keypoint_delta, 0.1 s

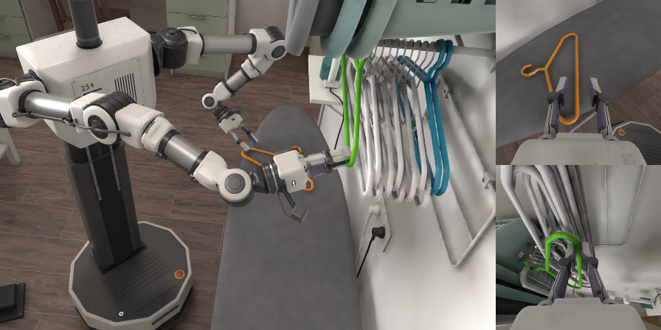R 223 563 619, 95 -25 20, 21 96 20, 9. L 77 1085 1245, 70 52 -48, -63 13 -77, 36. Camera 2043, 4 69 72, 100 -6 0

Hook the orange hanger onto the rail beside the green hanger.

R500500500502509501499492498 L495504511504503506500504509
